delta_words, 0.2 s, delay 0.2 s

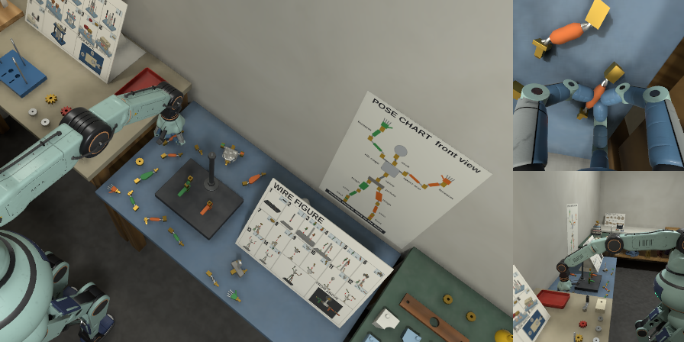R -159 1532 877, 0 100 -1, -67 1 74, 8, tips 0 -15 131, 7 7 130, -7 7 131. Base. Camera 2192, 8 89 44, 100 -9 0

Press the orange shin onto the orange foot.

R up 10 close 8t500508496i493493493m507493493
